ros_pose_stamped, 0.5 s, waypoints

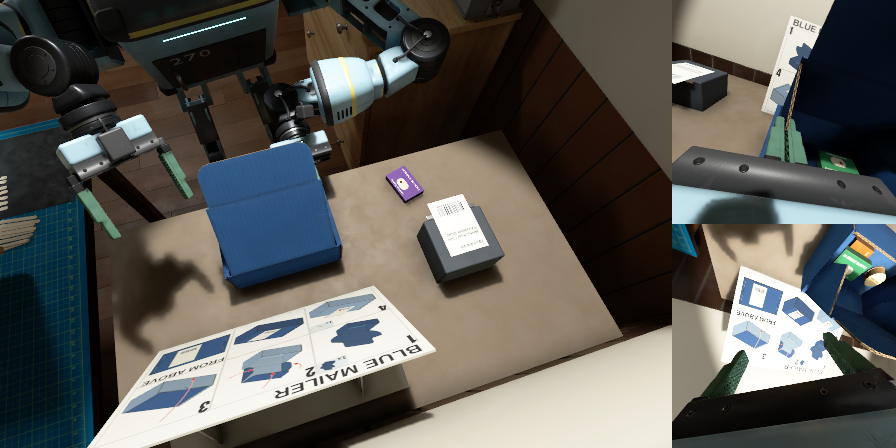R 566 -171 246, 76 12 -64, -39 87 -30, 104. L 567 82 101, 99 -4 -13, -3 -100 6, 2. Base. Camera 888 -15 735, -37 15 -92, 39 92 0
right_pose: {position: {x: 0.5656, y: -0.1707, z: 0.2457}, orientation: {x: -0.251, y: 0.870, z: -0.053, w: 0.421}}
right_gripper: {position: 0.1041}
left_pose: {position: {x: 0.5665, y: 0.0819, z: 0.1011}, orientation: {x: 0.753, y: 0.010, z: 0.657, w: 0.033}}
left_gripper: {position: 0.0023}
base: {forward: 0.0000, left: 0.0000, turn_left: 0.000}

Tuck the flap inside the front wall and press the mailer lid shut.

right_pose: {position: {x: 0.6099, y: -0.0917, z: 0.2757}, orientation: {x: -0.481, y: 0.820, z: -0.073, w: 0.300}}
left_pose: {position: {x: 0.5671, y: 0.0826, z: 0.1008}, orientation: {x: 0.755, y: 0.010, z: 0.655, w: 0.034}}
left_gripper: {position: 0.0035}
base: {forward: 0.0007, left: 0.0001, turn_left: 0.000}
